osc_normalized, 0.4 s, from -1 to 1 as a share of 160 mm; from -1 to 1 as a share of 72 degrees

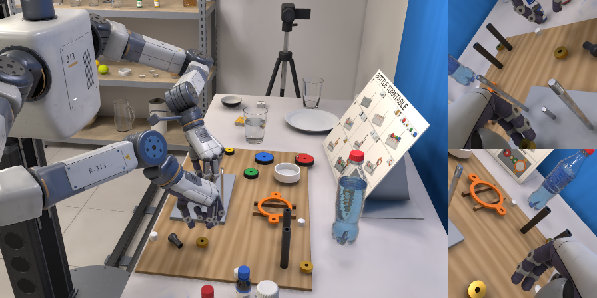R 471 -239 103, 1 0 -100, 95 31 1, 21, tips 15 29 124, 24 65 125, 6 65 125, -10 40 66, -21 39 60. L 436 -16 72, 1 0 -100, -74 67 0, 9, tips 15 -34 124, 24 -57 125, 6 -59 125, -11 -43 56, -22 -41 51. Camera 632 -1004 689, -13 88 -46, 99 14 0

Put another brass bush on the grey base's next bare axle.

[0.000, 0.000, 0.000, 0.000, 0.000, 0.000, 0.55, 0.000, 0.000, 0.000, 0.000, 0.000, 0.000, 0.000, 0.000, 0.000, 0.000, 0.000, 0.000, 0.000, 0.000, 0.000, 0.001, -0.003, -0.061, 0.000, 0.000, 0.000, 1.00, 0.000, 0.000, 0.000, 0.000, 0.000, 0.000, 0.000, 0.000, 0.000, 0.000, 0.000, 0.000, 0.000, 0.000, 0.000]
